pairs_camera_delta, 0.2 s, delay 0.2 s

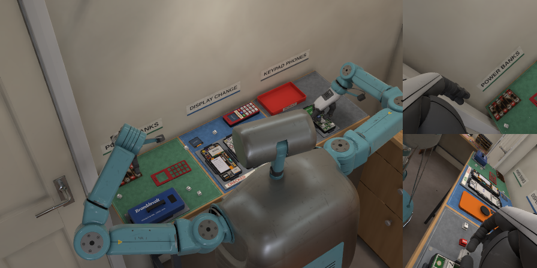R 464 -54 2040, 3 69 72, -95 24 -20, 2, tips 17 34 106, 19 57 108, 7 44 63. L -223 73 1598, 4 67 74, 53 61 -58, 96, tips 15 12 123, 21 -106 124, 4 -106 125. Base. Camera 1551, -4 -67 -74

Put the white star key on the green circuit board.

R: position x=+11 y=+10 z=+1 rotation rx=-0.5 ry=-7.0 rz=-8.1 grip=-2 thumb thumb_x=+1 thumb_y=+6 thumb_z=-3 index index_x=+1 index_y=-5 index_z=-3 middle middle_x=+0 middle_y=+0 middle_z=+0 | L: position x=+0 y=+0 z=+0 | base forward=+0 left=+0 turn_left=+0.0
